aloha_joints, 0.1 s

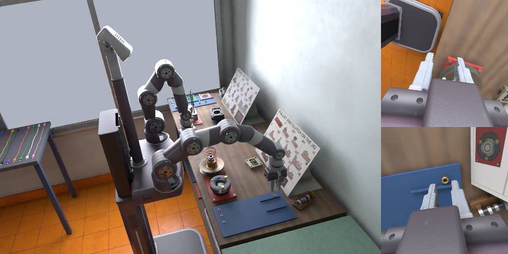R joints 2 56 16 61 0 48 -93, 575 -210 63, -1 0 -100, 100 2 -1, 26. L joints 0 -3 34 142 1 7 99, 233 189 130, 0 0 -100, 99 17 0, 39. Torso joints 696. Base. Camera 43 -1288 1188, 12 84 -53, 97 -21 -11
[0.004, -0.059, 0.589, 2.482, 0.011, 0.124, 1.722, 0.42, 0.040, 0.976, 0.279, 1.061, -0.002, 0.834, -1.625, 0.28, 0.696, 0.000, 0.000, 0.000]

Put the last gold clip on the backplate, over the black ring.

[0.004, -0.058, 0.589, 2.480, 0.011, 0.125, 1.723, 0.42, 0.039, 1.021, 0.283, 1.034, -0.003, 0.809, -1.622, 0.28, 0.696, 0.000, 0.000, 0.000]
